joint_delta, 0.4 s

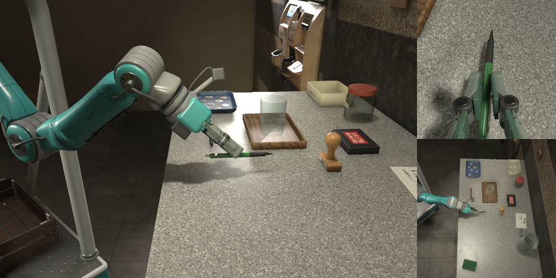R joints -16 35 90 21 -83 136, 1034 295 57, 52 51 -68, 83 -49 26, 10. Camera 1429 -182 360, -63 65 -41, 72 69 -2

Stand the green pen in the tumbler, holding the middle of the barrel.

R466565477442429196490
